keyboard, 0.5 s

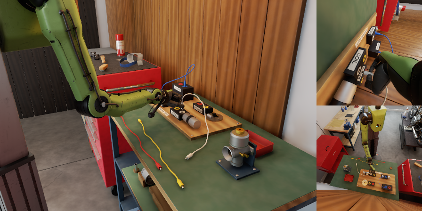R 110 439 1065, 89 44 14, -16 0 99, 0, tips 18 37 106, 19 59 108, 6 45 62, -10 43 56. Base. Camera 518, -1 38 93, 100 3 0

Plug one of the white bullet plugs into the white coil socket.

> d1 f5 s1 i1 j1 x1
